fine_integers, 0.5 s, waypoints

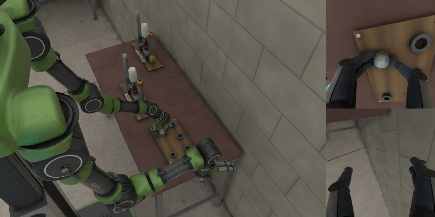R 582 -235 1008, 55 -11 -83, 82 -13 56, 126, tips 0 -75 146, 12 74 147, -12 74 147. L 530 222 769, -3 1 -100, 96 -27 -4, 29, tips 0 27 145, 12 -19 146, -12 -19 146. Base. Camera 155 -636 2129, 26 58 -78, 90 -43 -1
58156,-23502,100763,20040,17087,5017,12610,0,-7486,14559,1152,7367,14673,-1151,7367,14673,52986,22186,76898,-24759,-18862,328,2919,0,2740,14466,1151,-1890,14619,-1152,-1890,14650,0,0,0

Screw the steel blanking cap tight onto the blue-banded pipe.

58180,-23490,100763,20046,17086,5031,12610,0,-7483,14560,1152,7360,14675,-1151,7360,14675,54378,24278,79803,-24227,-19514,432,1159,0,139,13466,1151,-73,13904,-1152,11,13843,-5,-3,1
